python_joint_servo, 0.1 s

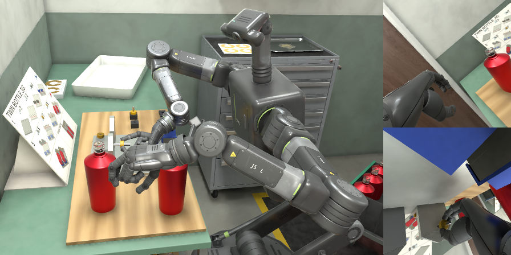R joints 113 27 -118 132 11 -69 -22, 508 -15 102, 100 0 4, 3 71 -70, 17, tips 16 29 124, 23 62 125, 6 60 125, -10 43 56, -22 42 51. L joints 118 89 -84 114 82 -53 20, 513 397 238, 41 -8 -91, -89 15 -42, 40, tips 15 -19 124, 24 -75 126, 7 -74 125, -10 -40 66, -21 -39 59. Torso joints 175. Base. Camera 536 1123 762, -19 -87 -46, -98 19 5
right.servo_j([1.975, 0.463, -2.057, 2.302, 0.186, -1.198, -0.376])
right.gripper.move(0.017)
right.move_thumb(0.016, 0.029, 0.124)
right.move_index(0.023, 0.062, 0.125)
right.move_middle(0.006, 0.060, 0.125)
right.move_ring(-0.010, 0.043, 0.056)
right.move_little(-0.022, 0.042, 0.051)
left.servo_j([2.060, 1.557, -1.460, 1.992, 1.428, -0.919, 0.351])
left.gripper.move(0.040)
left.move_thumb(0.015, -0.019, 0.124)
left.move_index(0.024, -0.075, 0.126)
left.move_middle(0.007, -0.074, 0.125)
left.move_ring(-0.010, -0.040, 0.066)
left.move_little(-0.021, -0.039, 0.059)
torso.move(0.175)
base.move(0.000, 0.000, 0.000)

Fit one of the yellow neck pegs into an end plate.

right.servo_j([1.975, 0.465, -2.056, 2.286, 0.188, -1.180, -0.381])
right.gripper.move(0.002)
right.move_thumb(0.018, 0.054, 0.115)
right.move_index(0.022, 0.047, 0.120)
right.move_middle(0.006, 0.052, 0.122)
right.move_ring(-0.010, 0.044, 0.056)
right.move_little(-0.022, 0.042, 0.050)
left.move_index(0.024, -0.075, 0.125)
left.move_ring(-0.010, -0.040, 0.065)
left.move_little(-0.021, -0.039, 0.060)
